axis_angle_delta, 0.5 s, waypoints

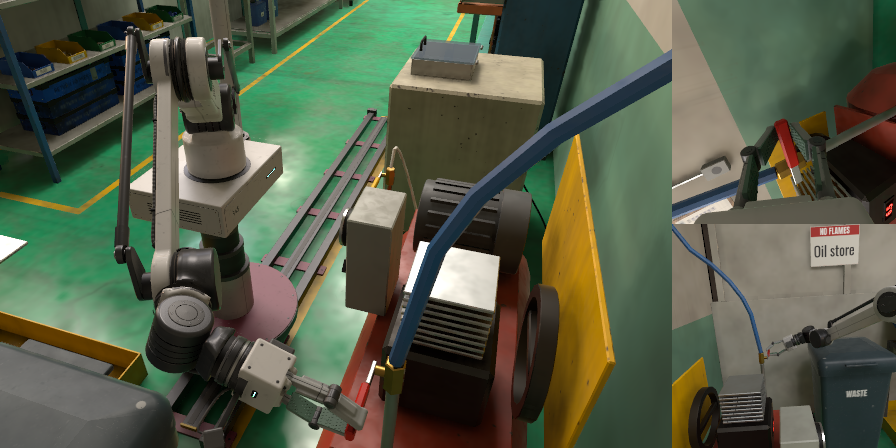R 672 -738 951, 94 2 -34, -34 9 -93, 20. Base. Camera 769 -1091 1518, -26 77 -58, 95 32 0

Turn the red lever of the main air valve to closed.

position: 0.0 -0.4 -1.4; rotation: 0.71 0.67 -0.20 3.1; gripper: 6.0
base: 0.0 0.0 0.0
